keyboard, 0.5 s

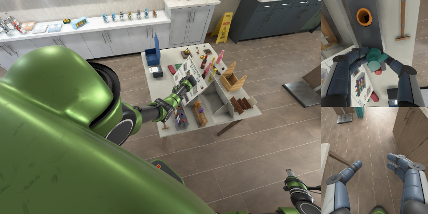R 687 701 -25, 75 65 13, 16 0 -99, 57, tips 0 -38 146, 12 37 146, -12 36 146. L 136 839 579, 0 100 0, -100 0 9, 26, tips 0 23 145, 12 -21 147, -12 -20 146. Base. Camera 1008, 0 86 51, 100 0 0

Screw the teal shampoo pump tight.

L> d1 s1 q51 z20 thumb 0 10 0 index 0 -8 0 middle 0 -8 0
